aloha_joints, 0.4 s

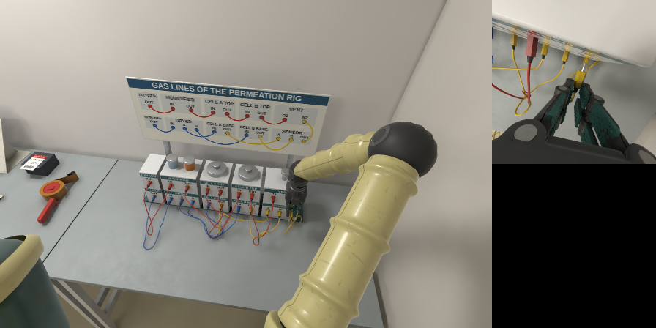R joints 132 36 6 99 -48 -38 28, 727 -465 1028, 1 1 -100, -22 -98 -1, 13. Torso joints 819. Camera 40 -190 1945, 73 -8 -68, -8 -100 3
[2.296, 0.634, 0.099, 1.726, -0.831, -0.664, 0.488, 0.12, 0.819]

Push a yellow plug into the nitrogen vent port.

[2.295, 0.633, 0.100, 1.725, -0.829, -0.665, 0.488, 0.00, 0.819]
